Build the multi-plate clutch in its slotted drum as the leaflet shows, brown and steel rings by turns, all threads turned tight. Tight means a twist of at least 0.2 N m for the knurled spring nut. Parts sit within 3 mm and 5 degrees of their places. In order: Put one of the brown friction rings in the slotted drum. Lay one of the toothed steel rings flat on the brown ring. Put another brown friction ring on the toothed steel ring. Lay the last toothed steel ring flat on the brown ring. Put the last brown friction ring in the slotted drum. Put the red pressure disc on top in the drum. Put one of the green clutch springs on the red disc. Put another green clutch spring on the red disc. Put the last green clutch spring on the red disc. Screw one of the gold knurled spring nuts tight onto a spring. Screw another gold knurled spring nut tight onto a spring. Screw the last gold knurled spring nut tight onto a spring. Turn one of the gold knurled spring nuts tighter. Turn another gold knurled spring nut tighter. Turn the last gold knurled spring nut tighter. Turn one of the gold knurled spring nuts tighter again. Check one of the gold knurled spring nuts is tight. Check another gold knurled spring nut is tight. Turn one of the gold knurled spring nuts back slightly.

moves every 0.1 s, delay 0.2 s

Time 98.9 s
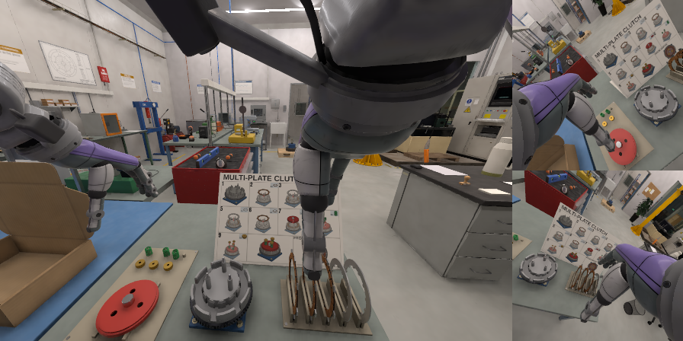C520 R515530297500600500526500597096t515488623i521606624m504606625r487607622e583491262 L437544328500600500474500403096t515512623i521394624m504394625r487393622e381543275 E515520

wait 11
R500497500 L500497500e499498499
R500491499e499500507 L500490499e500491499
R500482498501500500500e498497510 L500482499501500500500e500483498
R499475499e497490507 L500475499e500477498
R499471499501500499500e496484502 L500470499501500500500e503478503
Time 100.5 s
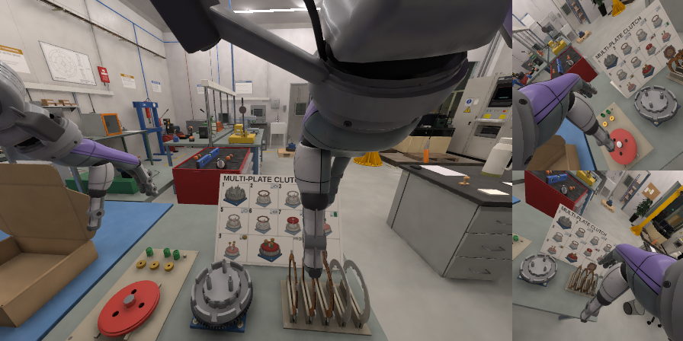C520 R515530297500600500526500597096t515488623i521606624m504606625r487607622e583494264 L437543328500600500474500403096t515512623i521394624m504394625r487393622e381544276 E515520

R499472498e496483500 L500470499e504479504
R500474498501500500500e498482497 L500474499e503479500
R500477499e499481494 L500477499500500500500e501477496
R500477499e499480492 L500477499501500500500e501477495
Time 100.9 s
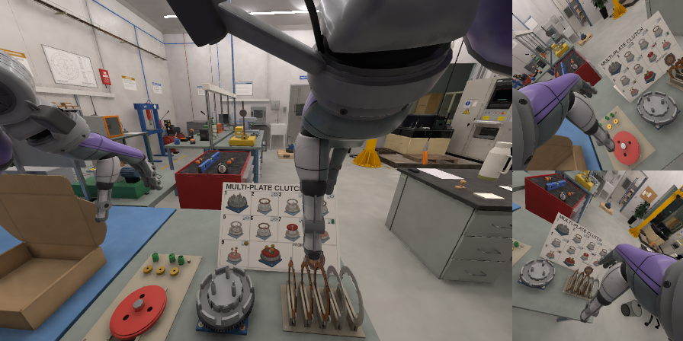C520 R516528300501600502526498597096t515488623i521606624m504606625r487607622e582498269 L438542332500600502474502403096t515512623i521394624m504394625r487393622e384545281 E515520

R500479500e498481492 L500478499e502479495
R500479500e498482490 L500479500e502480495
R500479501e498483488 L500479501e504480496
R501484502499500500500e498486487 L501484502499500500500e504482495
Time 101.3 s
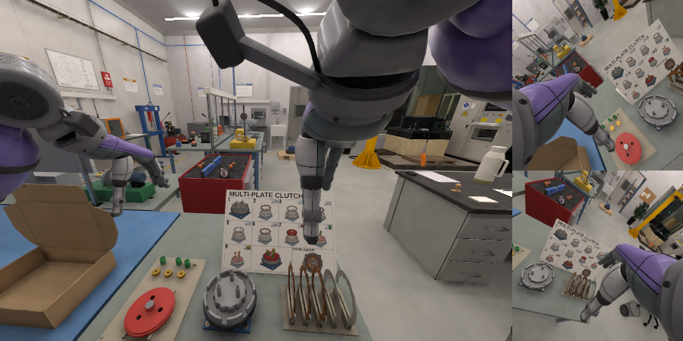C520 R517529307500600502526498597096t515488623i521606624m504606625r487607622e584501273 L440543338500600503474503403096t515512623i521394624m504394625r487393622e386547286 E515520

R501492504e499491488 L501493503498500500500e504487494
R501501505498500501500e500500495 L501501504498500501500
Re500505501
L500503501
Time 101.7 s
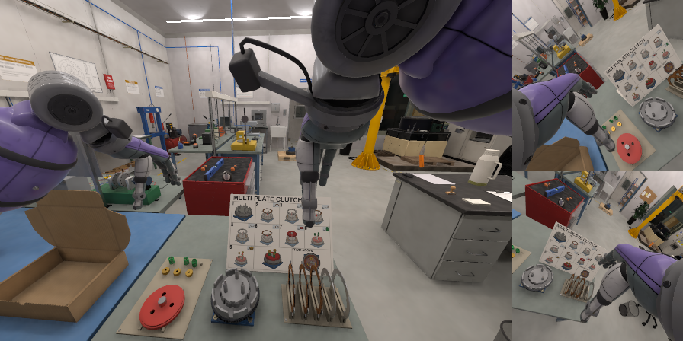C520 R520532317501600501526499597096t515488623i521606624m504606625r487607622e585504277 L443546348500600501474501403096t515512623i521394624m504394625r487393622e390549293 E515520

hold
R500498498
B501501500
B506505498
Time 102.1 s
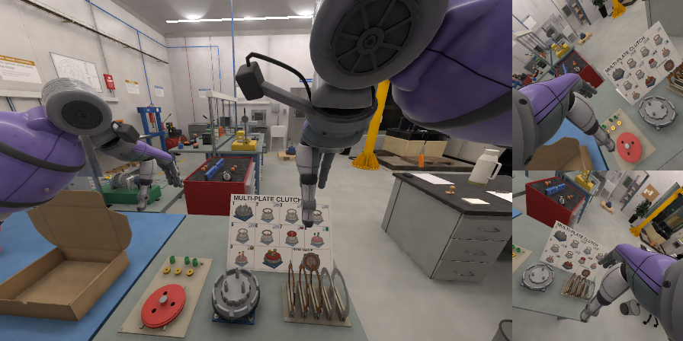C520 R520534318500600500526500597096t515488623i521606624m504606625r487607622e585505278 L443548349499600500474500404096t515512623i521394624m504394625r487393622e391549293 E515520

B515512495
B523518493
B524520493
B517514495
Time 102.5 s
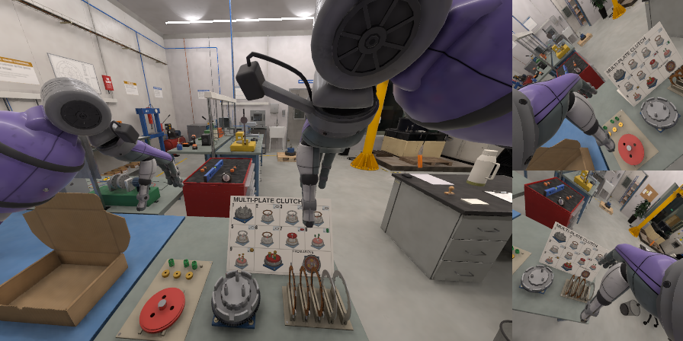C520 R520533318499600500526500597096t515488623i521606624m504606625r487607622e585506278 L443547349499600501474500403096t515512623i521394624m504394625r487393622e390549292 E515520

hold
hold
hold
hold
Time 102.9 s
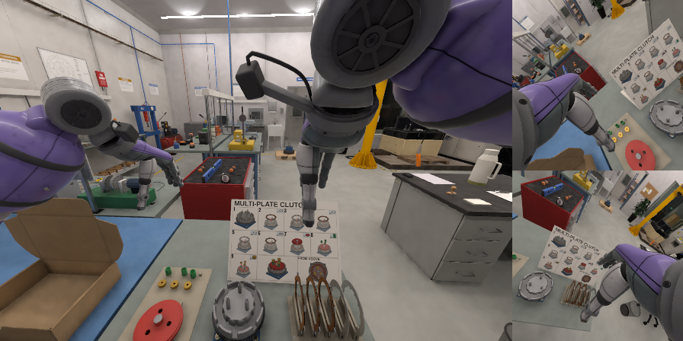C520 R520534317500600500526500597096t515488623i521606624m504606625r487607622e586505276 L443548349500600500474500404096t515512623i521394624m504394625r487393622e391549292 E515520

hold
hold
hold
hold
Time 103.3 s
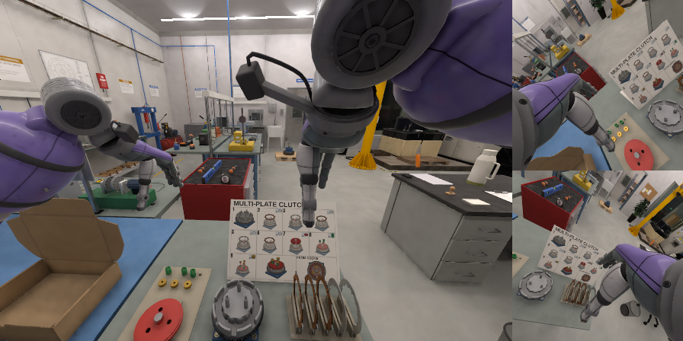C520 R520534318500600500526500597096t515488623i521606624m504606625r487607622e586505277 L443548349500600500474500403096t515512623i521394624m504394625r487393622e391549292 E515520

hold
hold
hold
Rr500499500
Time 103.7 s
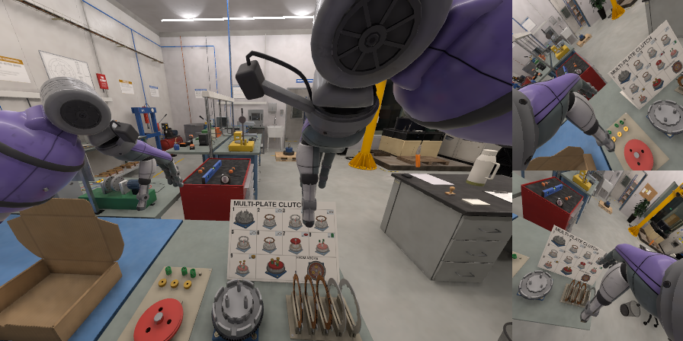C520 R520533318500600500526500597096t515488623i521606624m504606625r487607622e585505278 L443547349500600500474500403096t515512623i521394624m504394625r487393622e390549293 E515520

Ri501500500m501500500r500482501
Ri502500500r501452490
Ri502500500m502500500r502438461
Rr502458450
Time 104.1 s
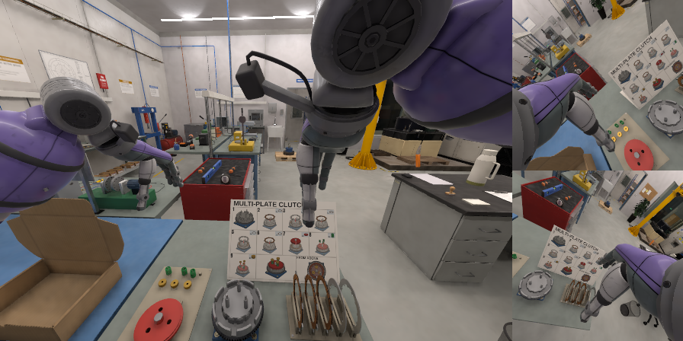C520 R520533318500600500526500597096t515488623i522605624m504606625r488594623e585505278 L443547349500600500474500403096t515512623i521394624m504394625r487393622e390549293 E515520

Rr502484462
Rr501498481
Rr500500492
hold
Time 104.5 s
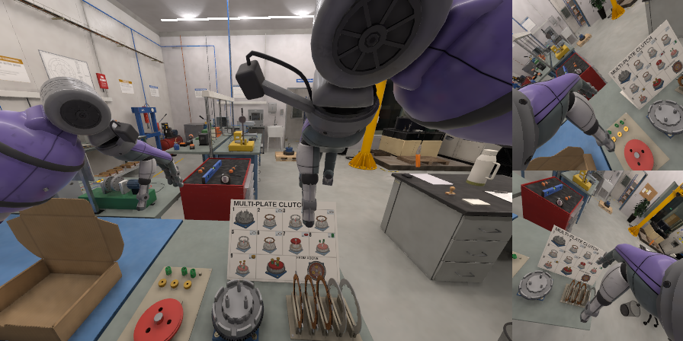C520 R520533318500600500526500597096t515488623i523606624m506606625r490540572e585505278 L443547349500600500474500403096t515512623i521394624m504394625r487393622e390549293 E515520

Li499500500m500505500r500501500
Li497500500m500529496r500518501
Li496500500m501553477r500547490
Li495500500m502552460r502562461
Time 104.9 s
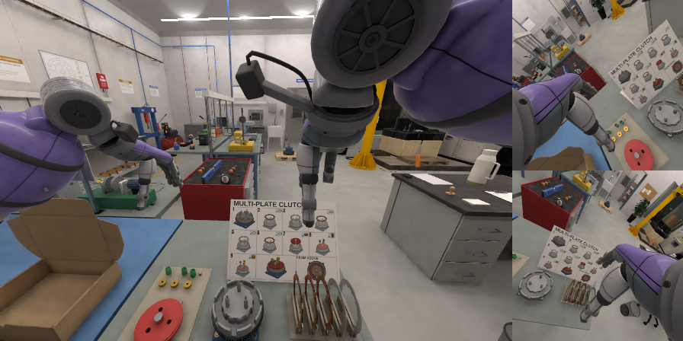C520 R520533318500600500526500597096t515488623i523606624m506606625r490541566e585505277 L443547349500600500474500403096t515512623i520394624m504398625r487394622e390549293 E515520

Lm502530456r503543450
Lm501510472r502517458
Lm500501489
Lm500500497r500500493
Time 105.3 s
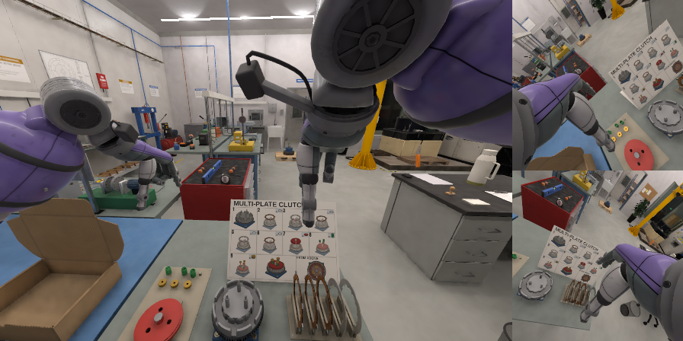C520 R520533318500600500526500597096t515488623i523606624m506606625r490541566e585505278 L443547349500600500474500403072t515512623i515395624m506456581r490459578e390549293 E515520

hold
hold
Rt500503501i500494501m500497500 Lt500497501i500508502
Rt500508501i500489501m500492500 Lt500492502i500514502
Rt500512501i501486501m500488500e501495496 Lt500489501i500516501
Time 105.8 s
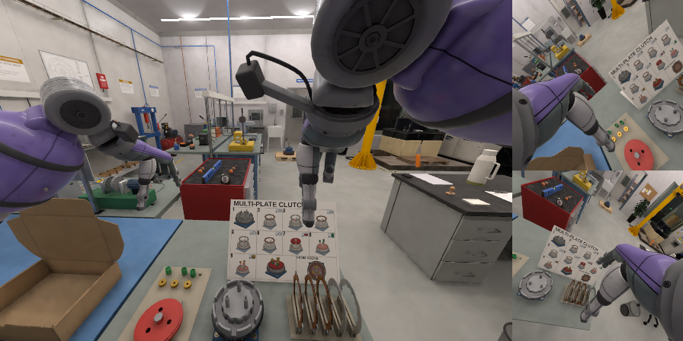C520 R520533318500600500526500597096t515488623i523605624m506606625r490541566e585505278 L443547349500600500474500403072t515512623i515395624m506456574r490460566e390549293 E515520

Rt500511500i501488500m500488500 Lt500488501i500512500
Rt500511500i500489500m500488500 Lt500490500i500510500
Rt500512500i500489500m500488500 Lt500490500i500512500
Rt500514500i500489500m500488500 Lt500490500i500511500
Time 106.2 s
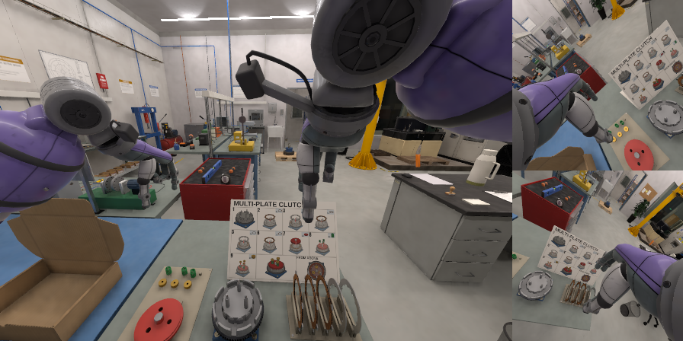C520 R520533318500600500526500597075t515501624i524588626m506593625r490541566e586504277 L443547349500600500474500403049t515499625i515413625m506456574r490460566e391549293 E515520

Rt500512500i500488500m500488500 Lt500491500i500505500
Rt500510500i500488500m500488500 Lt500491500i500505500
Rt500509500i500487500m500488500 Lt500491500
Rt500509500m500488500 Lt500500499i500504499
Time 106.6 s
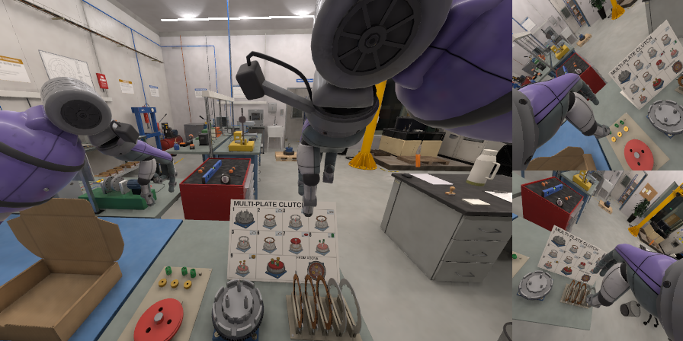C520 R520534318500600500526500597044t515516624i524574626m506577625r490541566e586504277 L443547349500600500474500403032t515488625i515424626m506456574r490460566e391549293 E515520

Rt500510500i500494500m500490500 Lt500490498i501514497m500500498r500500498
Rt500510500i500496500m500495500 Lt500496500i499500500m500501500r501500500
Rt500502499i500496499m500498499 Lt500492499i500505499m500500499r500500499
Rt501511497i499493498m500493498r500500498 Lt500501500i500493501m500500501r500500501
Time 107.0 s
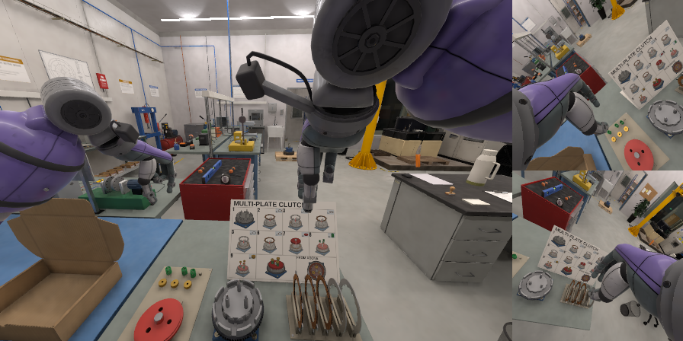C520 R520534318500600500526500597020t515528625i524563626m506563626r490541566e586504277 L443547349500600500474500403019t515479624i516434624m506456573r490460565e391549293 E515520

Rt500501500i499500500m501500500r500499500 Li500496501
Rt500507498i499498499m500498499r500500499 Lt500503501
Rt499496502i501503501m500502501r500500501
Rt500498501
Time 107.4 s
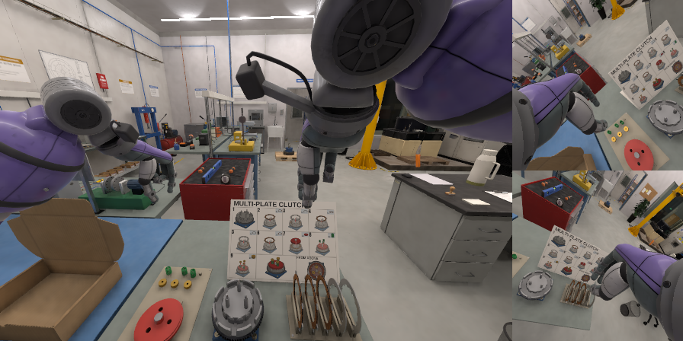C520 R520534318500600500526500597010t516534623i523558625m506560625r490540566e586504277 L443547349500600500474500403020t515478624i515429625m506457574r490460566e391549293 E515520

hold
Ri500501500
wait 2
L500501500
L501505502500501500500
L501513505500503501500e494499493
L501524509500505502500e490496487
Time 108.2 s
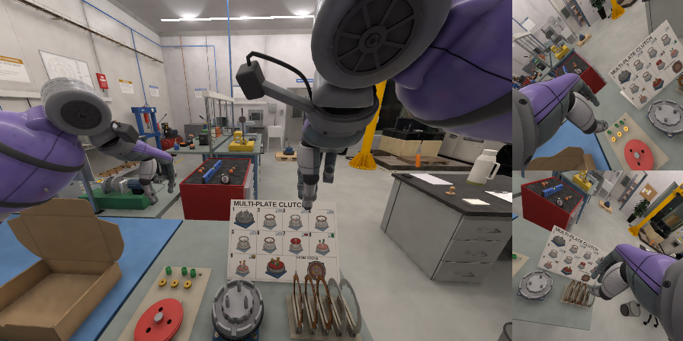C520 R520534318500600500526500597013t515533624i524561625m506561625r490540566e586504277 L443548349500600500474500404022t515479625i515428626m506457574r490460566e390549293 E515520

L501534510501506502500e486494481
L499543509501507501500e484492475
L496553506500508501500e483490472
L491556501500508500500e483488469
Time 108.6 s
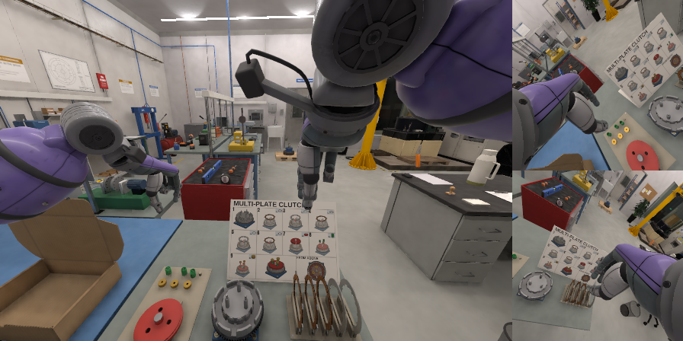C520 R520533317500600500526500597013t515533624i524561625m506561625r490540566e585504276 L443558352497600501467500406022t515479625i515428626m506457574r490460566e387547288 E515520

L487560496499508499500e485485470
L484555491499506498500
L481549487500504498500
L481542485500503498500
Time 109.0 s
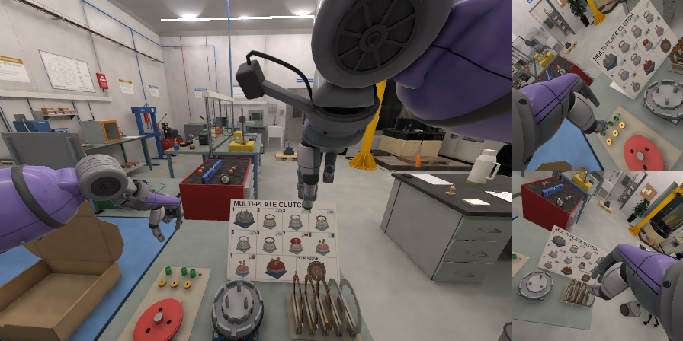C520 R520533317500600500526500597013t515533624i524561625m506561625r490540566e586504276 L439582352497600500457498410022t515479625i515428626m506457574r490460566e381543277 E515520

L483532486500502498500
L487523488
L492513492
hold
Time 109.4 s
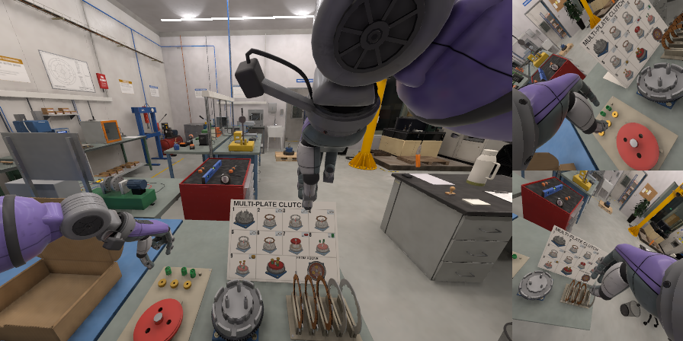C520 R520533317500600500526500597013t515533624i524561625m506561625r490540566e586504277 L432598346499600500453500412022t515479625i515428626m506457574r490460566e377535267 E515520

L499502500
hold
L500500500
hold
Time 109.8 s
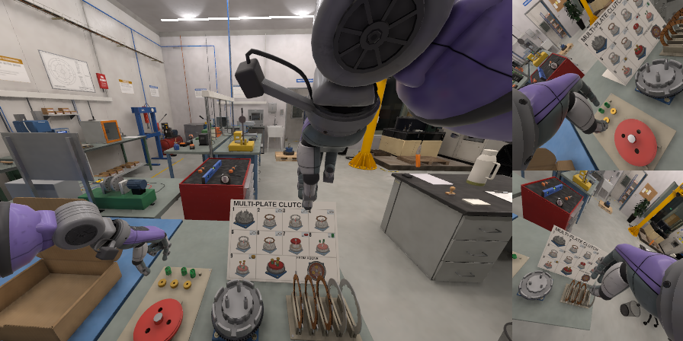C520 R520533317500600500526500597013t515533624i524561625m506561625r490540566e585504277 L430600345500600500453500412022t515479625i515428626m506457574r490460566e377533265 E515520

R499501499499500501500
R496504497498499504500e502501498
R492508494496499507500e505503498
R489511491493498511500e507506498
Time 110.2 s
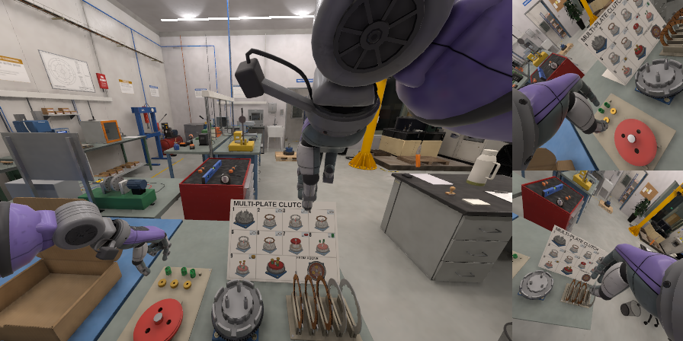C520 R520534317499600499526501597013t515533624i524561625m506561625r490540566e586504277 L430600345500600500453500412022t515479625i515428626m506457574r490460566e377533265 E515520

R485514487489498516500e510511500
R480513481487498520500e512512498
R476513476483499524500e514515498 L500500500
R473508471480500528500e515517497
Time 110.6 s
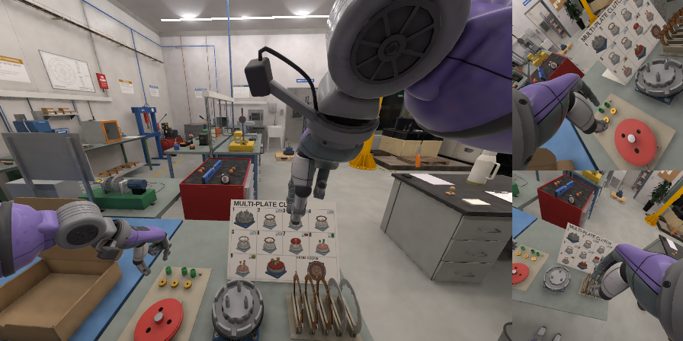C520 R514538312481597488522516596013t515533624i524561625m506561625r490540566e588507276 L430600345499600500453500412022t515479625i515428626m506457574r490460566e377534265 E515520

R471503467476502532500e517521496
R471495464473504534500e519522494
R471485463468507537500e520524491
R475474466463510539500e520526490
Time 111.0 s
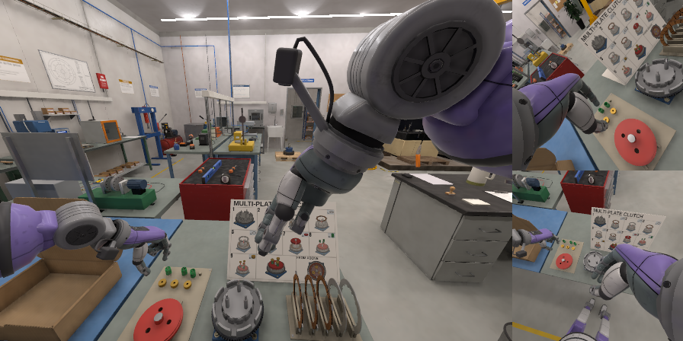C520 R501540299444574463509550586013t515533624i524561625m506561625r490540566e594513275 L430600345500600500453500412022t515479625i515428626m506457574r490460566e377534265 E515520

R480462472459513540500e521527488
R487454482454515541500e521530487
R496448495451516541500e519529485
R505444512448517541500e517530485
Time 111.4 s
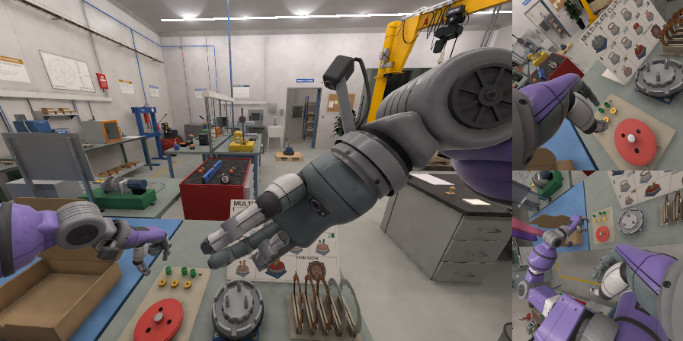C520 R490526286413510452482585550013t515533624i524561625m506561625r490540566e602523271 L430600345499600500453499412022t515479625i515428626m506457574r490460566e377534265 E515520

R515447531447517540500e512532489
R523456548450517538500e508532494
R531468564451519538500e504534496
R539486575453521534500e501534497
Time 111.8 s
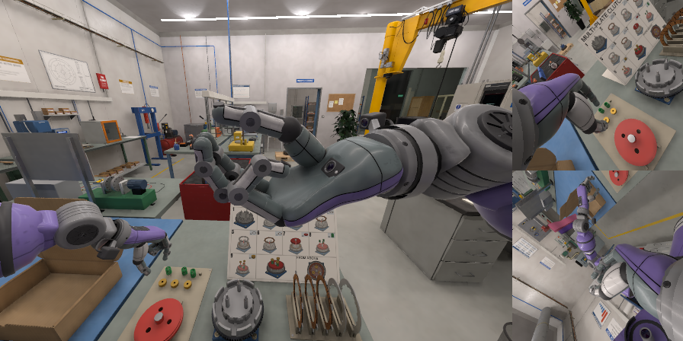C520 R493501294422438493438579497013t515533624i524561625m506561625r490540566e609534266 L430600345500600500453500412022t515479625i515428626m506457574r490460566e377534266 E515520

R547505582452523530500e500533496
R552527581451524526500e500532495
R556548575450524522500e501531492
R556568565448523517500e501529490
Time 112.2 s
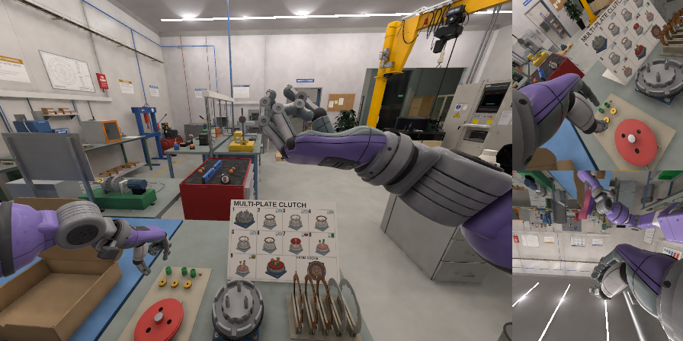C520 R511497327463429560407533483013t515533624i524561625m506561625r490540566e610547264 L430600345499600500453500412022t515479625i515428626m506457574r490460566e377534265 E515520

R551581547449520512500e501526489
R544588529450517509500e501523488
R537591512451513507500e500521488
R529588497454509506500e500519488
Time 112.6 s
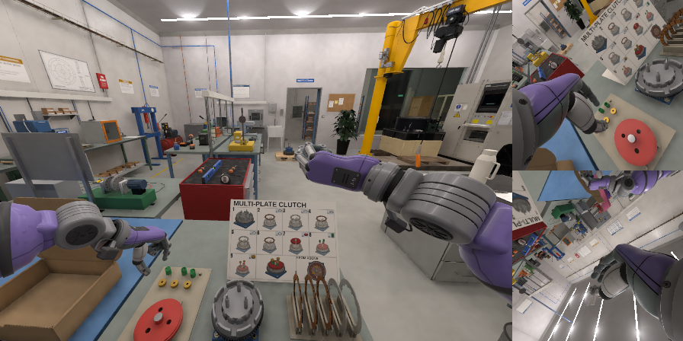C520 R534528352499484599400504500013t515533624i524561625m506561625r490540566e610558260 L430600345500600500453500412022t515479625i515428626m506457574r490460566e377534265 E515520

R521581484457506504500e500517489
R515571475461503503500e500514489
R510557470466500503500e500512490
R507548468469499502500e500510491
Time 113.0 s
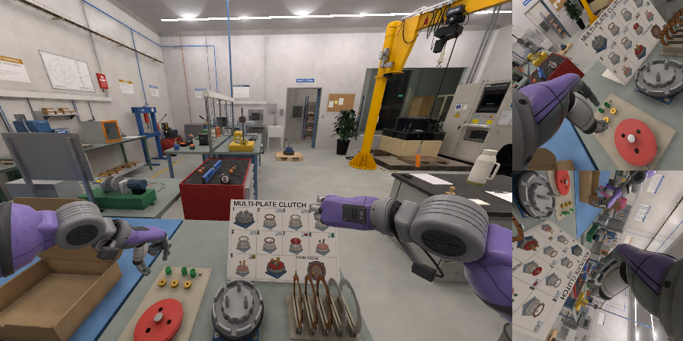C520 R546565349510546588401500511013t515533624i524561625m506561625r490540566e611566255 L430600345500600500453500412022t515479625i515428626m506457574r490460566e377534265 E515520

R504540468473498502500e500509493
R503528473479497502500e500507494
R502522477483497502500e500506496
R501514483488498501500e500503497
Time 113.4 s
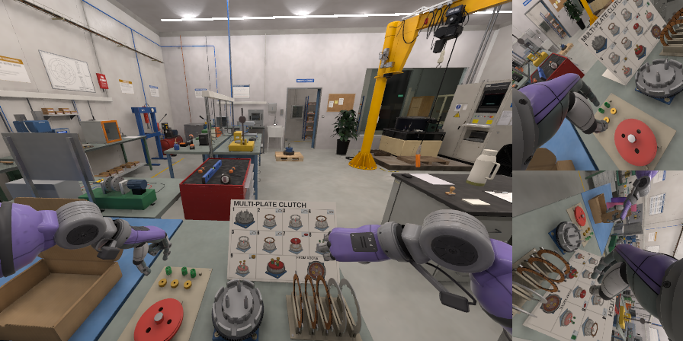C520 R548586335506578562400500509013t515533624i524561625m506561625r490540566e611571251 L430600345499600500453500412022t515479625i515428626m506457574r490460566e377534265 E515520

R501509489493499500500e500502498
R501503496497499500500
R500501499
hold
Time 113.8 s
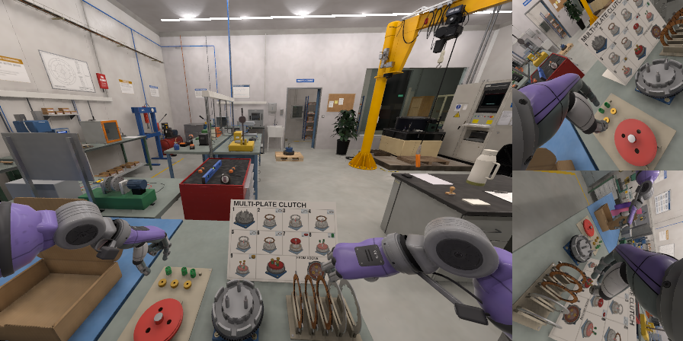C520 R549591328503586551400500506013t515533624i524561625m506561625r490540566e611572249 L430600345500600500453500412022t515479625i515428626m506457574r490460566e377534265 E515520

hold
R500504500
R500510500
R500519500
R500527501
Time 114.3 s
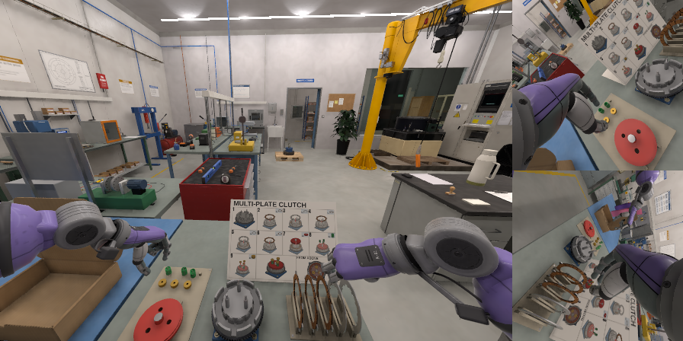C520 R549592328502587550400500505013t515533624i524561625m506561625r490540566e611573249 L430600345500600500453500412022t515479625i515428626m506457574r490460566e377534265 E515520

R500534502
R500538502
R500534502
R500526503
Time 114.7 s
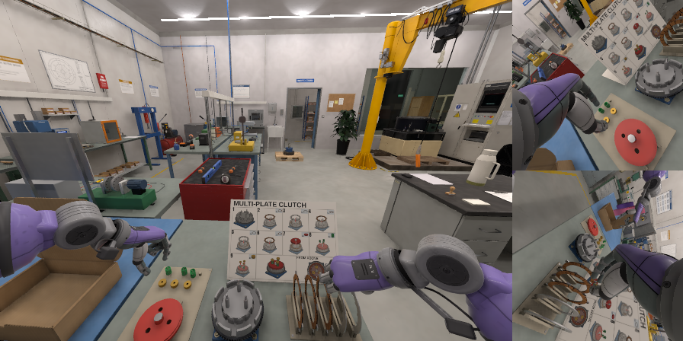C520 R549602329502587550400500505013t515533624i524561625m506561625r490540566e610576246 L430600345500600500453500412022t515479625i515428626m506457574r490460566e377534265 E515520

R500517503
R500509502
R500504501
hold
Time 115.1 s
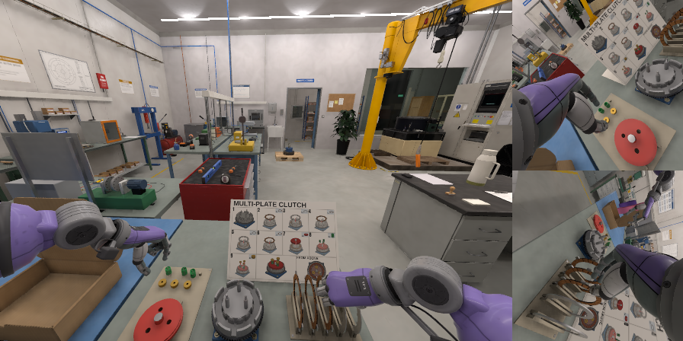C520 R549613330502587550400500505013t515533624i524561625m506561625r490540566e608581244 L430600345500600500453500412022t515479625i515428626m506457574r490460566e377534265 E515520

hold
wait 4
E500509
E499532
E498562
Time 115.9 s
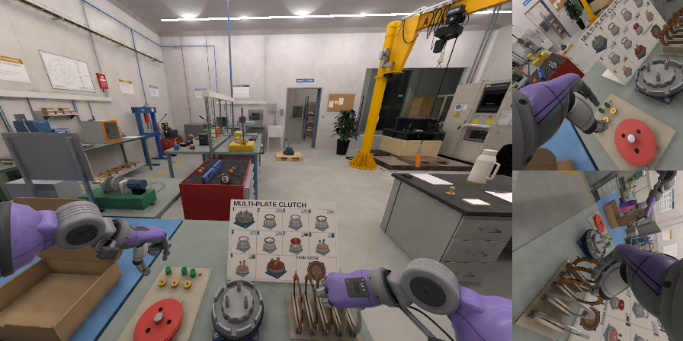C520 R549614330502587550400500505013t515533624i524561625m506561625r490540566e607581244 L430600345500600500453500412022t515479625i515428626m506457574r490460566e377534265 E515520

E497585
E497588
E497568
hold
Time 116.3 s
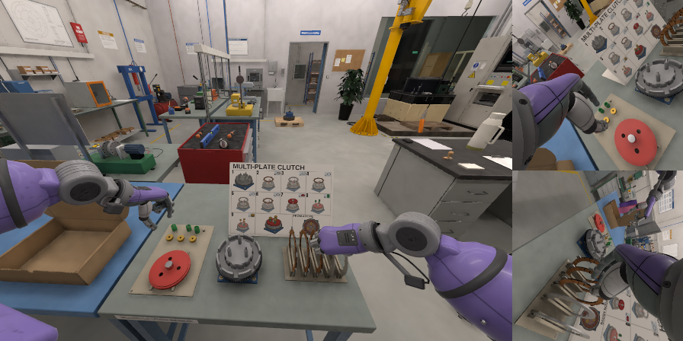C534 R548610331502587550400500504013t515533624i524561625m506561625r490540566e607577246 L430596346500600500454500411022t515479625i515428626m506457574r490460566e377529265 E514534

hold
hold
hold
hold
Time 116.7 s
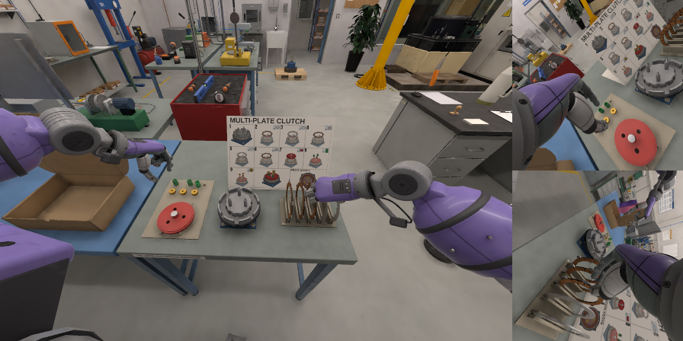C545 R547607333502587550400500504013t515533624i524561625m506561625r490540566e607574249 L429593347500600500455500411022t515479625i515428626m506457574r490460566e376527266 E514544

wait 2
R500502501
R500504502
R500506504
R501508505
R501510506
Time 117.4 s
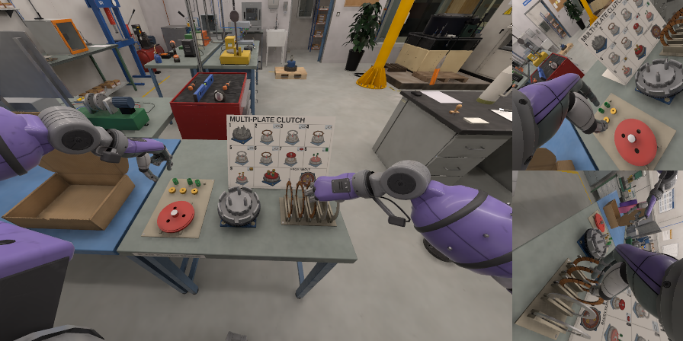C545 R547608334502587550400500504013t515533624i524561625m506561625r490540566e607574249 L429593347500600500455500411022t515479625i515428626m506457574r490460566e376526266 E514545

R501510505
R500507504
R500504503
hold
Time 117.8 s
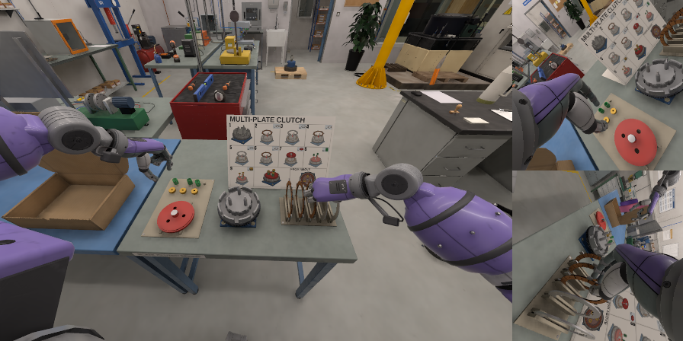C545 R548612336502587550400500504013t515533624i524561625m506561625r490540566e606576250 L429593347499600500455500411022t515479625i515428626m506457574r490460566e376526266 E514545

hold
R500500500
hold
Rt500502500i500498500m500497500
Rt500505500i500495500m500495500
Rm500495500
Rt500504500i500495500m500495500
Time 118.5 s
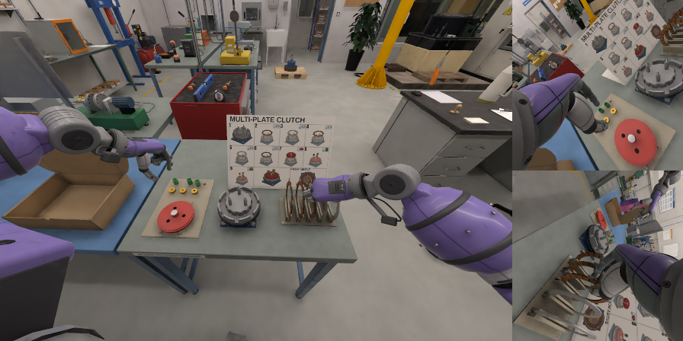C545 R548613337502587550400500504012t515533624i524560625m506560625r490540566e605576250 L429593347500600500455500411022t515479625i515428626m506457574r490460566e376526266 E514545

Rt499504500i500495500m500495500
Rt499504500i500495500m500495500
Rt500506498i499497499m500497498r500500499
Rt502518492i498493496m499493495r500500497
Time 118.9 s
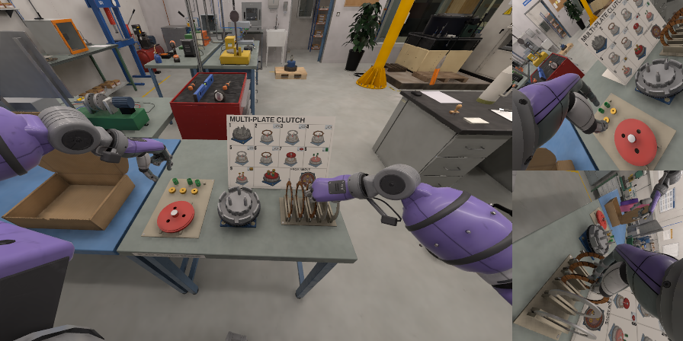C545 R548613337502587550400500504002t515538625i524554626m506554626r490540566e605576250 L429593347500600500455500411022t515479625i515428626m506457574r490460566e376526266 E514545

Rt504529486i496488494m499488492
Rt504530485i496486493m499486492r500500497
R500499500i497485493m498485492r500500497
R500495500i498485493
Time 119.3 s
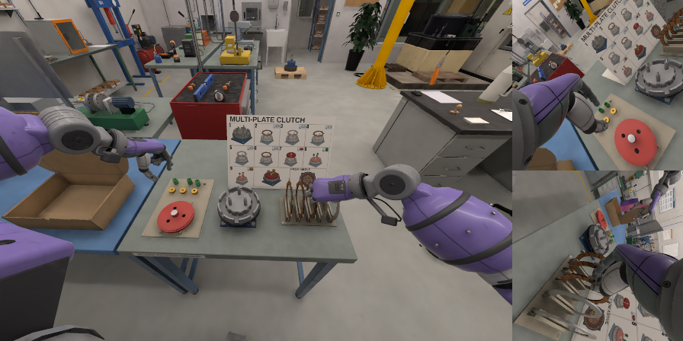C545 R548613337502587550400500504000t515540624i523553625m507553625r490540564e605576250 L429593347500600500455500411022t515479625i515428626m506457574r490460566e376526266 E514545

R500490500r500500497
R500482500t504530485
R500474500r500501497
R500466499501499499500
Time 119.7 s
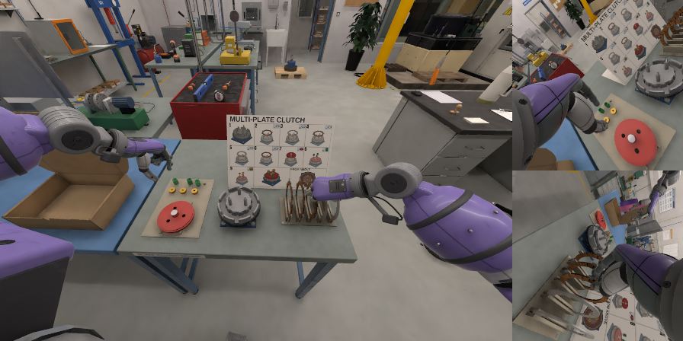C545 R547611337502586550400500504000t516540624i525552625m506552625r490541561e605576251 L429593347500600500455500411022t515479625i515428626m506457574r490460566e376526266 E514545

R500462498502498497500
R500463495503495495500r500501498
R499464493505492493500
R498465491507490492500
